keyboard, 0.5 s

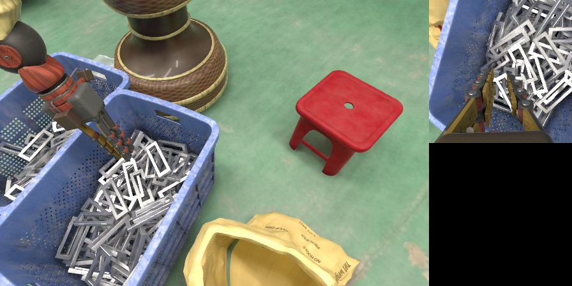R -257 494 288, 28 95 -17, -96 28 -4, 20. Camera 880, -5 85 52, 100 6 0

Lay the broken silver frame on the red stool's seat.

> a24 f43 s10 i1 q15 j13
